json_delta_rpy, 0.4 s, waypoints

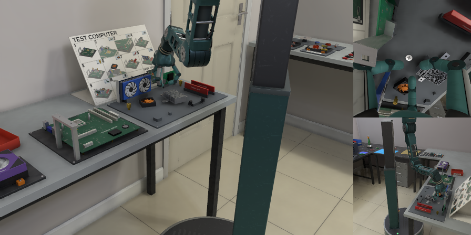R 313 -346 49, -3 3 -100, -80 59 4, 38, tips 0 -28 137, 23 13 137, -23 13 137. Base. Camera -83 1042 579, 21 -88 -43, -97 -25 2

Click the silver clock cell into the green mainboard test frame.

{"arm": {"position": {"x": 4.9, "y": -2.9, "z": -16.0}, "rotation": {"roll": -1.5, "pitch": -1.8, "yaw": -0.9}, "grip": 0.19, "thumb": {"thumb_x": 0.0, "thumb_y": 5.3, "thumb_z": -0.2}, "index": {"index_x": -3.8, "index_y": -2.0, "index_z": -0.1}, "middle": {"middle_x": 3.8, "middle_y": -2.0, "middle_z": -0.1}}, "base": {"forward": -0.3, "left": 0.0, "turn_left": 0.0}}
